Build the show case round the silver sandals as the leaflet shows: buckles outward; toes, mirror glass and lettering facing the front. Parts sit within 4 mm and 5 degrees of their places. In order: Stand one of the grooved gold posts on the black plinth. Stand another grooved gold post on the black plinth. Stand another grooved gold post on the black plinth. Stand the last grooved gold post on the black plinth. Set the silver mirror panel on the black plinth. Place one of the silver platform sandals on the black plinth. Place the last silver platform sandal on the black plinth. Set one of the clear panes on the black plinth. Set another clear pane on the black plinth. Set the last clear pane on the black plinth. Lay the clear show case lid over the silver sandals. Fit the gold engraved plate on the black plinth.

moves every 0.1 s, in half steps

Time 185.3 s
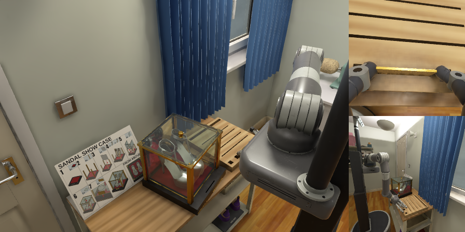C535 R593762539458573554573491568090t500442676i530624657m500555678r470624657e631613504

Rt500495500m500499500
Rt500500501i500498502m500492499r500498502
Rt500506500i500494505m500485499r500493506
Rt500510500i500491508m500483499r500493506
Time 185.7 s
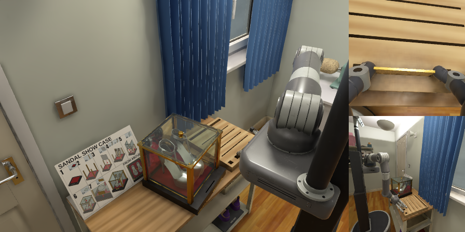C535 R593762539458573554573491568086t500441676i530621660m500550678r470621660e631613504

Rt500511500i500492507m500485499r500492506
Rt500512499i500492506m500484498r500492506
Ri500492506r500492506
Rr500492505
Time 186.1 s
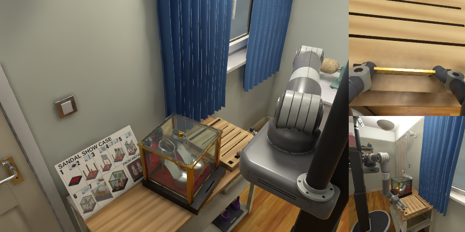C535 R593762539458573554573491568085t500442676i530609670m500550678r470611667e631613504

Rt500511500i500498501r500492505
R500498500r500492505
R500494500r500492505
R500490500i500497502r500493504
